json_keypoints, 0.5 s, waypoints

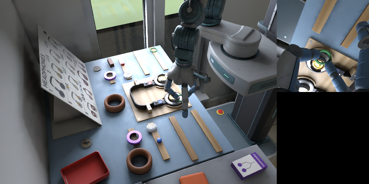R 379 106 70, 0 0 -100, 96 -28 0, 20, tips 0 -21 156, 98 0 156, 0 19 155, -98 0 156. Camera 716 716 768, -19 -69 -70, -95 31 -5
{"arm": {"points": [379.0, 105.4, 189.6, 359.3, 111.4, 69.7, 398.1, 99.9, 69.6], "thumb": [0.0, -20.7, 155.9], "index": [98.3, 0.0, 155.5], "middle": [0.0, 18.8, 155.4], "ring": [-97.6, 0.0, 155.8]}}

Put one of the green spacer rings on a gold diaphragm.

{"arm": {"points": [387.5, 60.7, 175.6, 374.9, 64.5, 55.7, 399.4, 57.0, 55.6], "thumb": [0.0, -15.4, 153.7], "index": [98.2, 0.0, 155.6], "middle": [0.0, 10.2, 151.5], "ring": [-97.2, 0.0, 156.0]}}
